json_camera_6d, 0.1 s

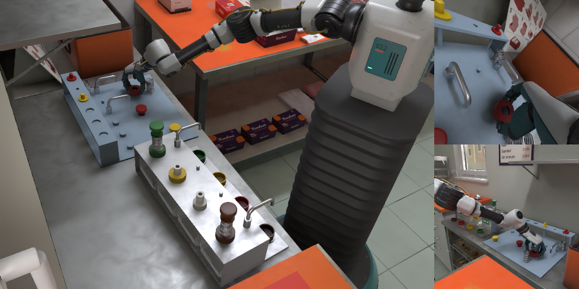R -319 -217 1709, -7 74 67, -87 -37 33, 42, tips 15 19 124, 24 76 125, 7 76 125, -10 41 57, -21 41 52. Base. Camera 1834, 7 -74 -67
{"arm": {"position": [-0.319, -0.217, 1.709], "rotation": [-0.489, 0.557, -0.671, -0.870, -0.371, 0.326], "gripper": 0.042, "thumb": [0.015, 0.019, 0.124], "index": [0.024, 0.076, 0.125], "middle": [0.007, 0.076, 0.125], "ring": [-0.010, 0.041, 0.057], "little": [-0.021, 0.041, 0.052]}, "base": [0.000, 0.000, 0.000]}

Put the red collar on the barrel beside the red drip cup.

{"arm": {"position": [-0.330, -0.229, 1.671], "rotation": [-0.474, 0.569, -0.672, -0.878, -0.361, 0.314], "gripper": 0.027, "thumb": [0.017, 0.039, 0.120], "index": [0.023, 0.065, 0.123], "middle": [0.006, 0.065, 0.122], "ring": [-0.010, 0.042, 0.057], "little": [-0.021, 0.041, 0.052]}, "base": [0.000, 0.000, 0.000]}
